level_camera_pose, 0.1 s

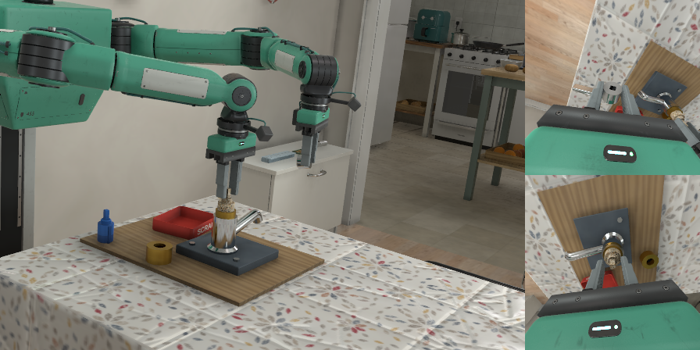R -31 434 1455, 0 100 0, -57 0 -82, 32. L 147 394 1639, 0 100 0, -35 0 -94, 33. Base. Camera 595, 3 26 97, 100 -10 0
R492608614500600500443500418032 L537599660500600500465500406033 B500500500

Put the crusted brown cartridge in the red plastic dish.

R492608614500600500443500418000 L537599660500600500465500406000
